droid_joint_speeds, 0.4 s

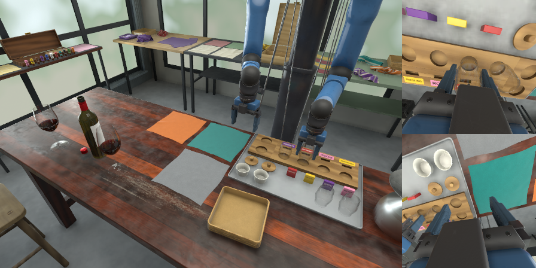R joints -25 10 96 0 -106 25, 459 -43 175, 0 0 -100, 0 -100 0, 94. L joints 1 -10 101 0 -91 5, 368 220 75, 0 0 -100, 10 -99 0, 57. Torso joints 831. Base. Camera 1229 299 724, -65 -49 -59, -60 80 -1

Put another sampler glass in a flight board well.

[0.00, 0.00, 0.01, 0.00, 0.00, 0.00, 0.00, 0.00, 0.01, -0.11, 0.00, 0.10, 0.00, 0.45, 0.000, 0.000, 0.000, 0.000]
